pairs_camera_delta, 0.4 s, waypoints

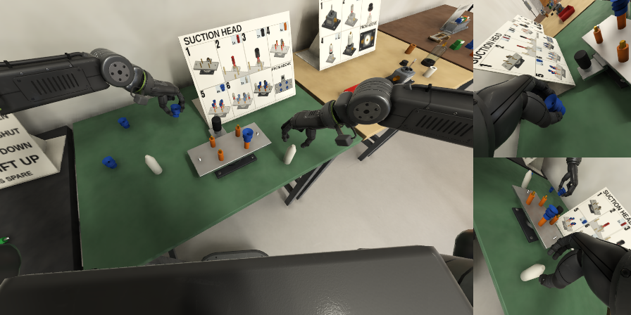R 170 -48 511, -1 54 84, -85 -45 29, 38, tips 13 14 104, 20 65 105, 5 65 105, -9 34 55, -18 33 50. L -199 -152 570, -1 54 84, -72 58 -38, 18, tips 12 -24 104, 20 -56 105, 4 -54 105, -8 -35 47, -18 -35 43. Base. Camera 510, 0 -55 -84

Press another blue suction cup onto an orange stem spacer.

R: position x=+1 y=+2 z=+3 rotation rx=-0.1 ry=+0.4 rz=-0.3 grip=-1 thumb thumb_x=+0 thumb_y=+0 thumb_z=+0 index index_x=+0 index_y=+0 index_z=+0 middle middle_x=+0 middle_y=+0 middle_z=+0 ring ring_x=+0 ring_y=+0 ring_z=+0 little little_x=+1 little_y=+0 little_z=-1 | L: position x=+103 y=+5 z=-46 rotation rx=+0.0 ry=+6.4 rz=+9.4 grip=-15 thumb thumb_x=+2 thumb_y=-17 thumb_z=-6 index index_x=-1 index_y=+10 index_z=-3 middle middle_x=+0 middle_y=+7 middle_z=-3 ring ring_x=-1 ring_y=-1 ring_z=-1 little little_x=+0 little_y=+1 little_z=+0 | base forward=+0 left=+0 turn_left=+0.0
